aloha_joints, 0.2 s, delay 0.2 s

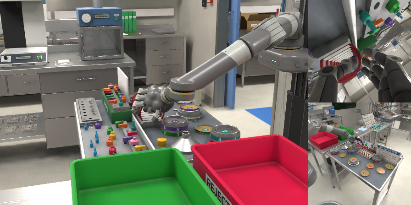R joints -54 86 -52 54 -30 74 39, 770 158 93, 39 -79 -47, 82 6 57, 11, tips 0 -18 176, 30 17 178, 0 16 178, -30 17 178. Torso joints 884. Base. Camera 962 1497 539, -17 -94 -30, -98 18 -1
[-0.938, 1.507, -0.899, 0.947, -0.518, 1.285, 0.672, 0.07, 0.000, -0.018, 0.176, 0.030, 0.017, 0.178, 0.000, 0.016, 0.178, -0.030, 0.017, 0.178, 0.884, 0.000, 0.000, 0.000]

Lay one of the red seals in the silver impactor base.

[-0.937, 1.507, -0.899, 0.947, -0.518, 1.283, 0.673, 0.00, 0.000, -0.010, 0.176, 0.030, 0.011, 0.178, 0.000, 0.013, 0.178, -0.030, 0.009, 0.178, 0.884, 0.000, 0.000, 0.000]
